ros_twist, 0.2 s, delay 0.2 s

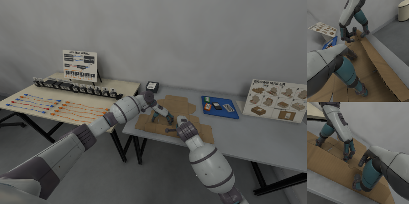R 667 -46 53, 20 0 -98, 98 0 20, 18, tips 25 31 133, 25 85 135, 9 54 93. L 725 87 20, 1 -3 -100, -4 100 -3, 119, tips 22 14 152, 30 -130 154, 5 -133 154. Base. Camera 166 20 719, 73 18 -66, 24 -97 0

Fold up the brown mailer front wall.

right_twist: {linear: {x: -0.016, y: 0.004, z: 0.010}, angular: {x: 0.03, y: 0.02, z: 0.01}}
right_gripper: {position: 0.014}
right_thumb: {thumb_x: 0.000, thumb_y: 0.000, thumb_z: 0.000}
right_index: {index_x: 0.000, index_y: 0.000, index_z: 0.000}
right_middle: {middle_x: 0.000, middle_y: 0.000, middle_z: 0.000}
left_twist: {linear: {x: -0.002, y: 0.000, z: 0.001}, angular: {x: 0.00, y: 0.00, z: 0.00}}
left_gripper: {position: 0.119}
left_thumb: {thumb_x: 0.000, thumb_y: 0.000, thumb_z: 0.000}
left_index: {index_x: 0.000, index_y: 0.000, index_z: 0.000}
left_middle: {middle_x: 0.002, middle_y: 0.005, middle_z: 0.000}
cmd_vel: {linear: {x: 0.000, y: 0.000}, angular: {z: 0.00}}
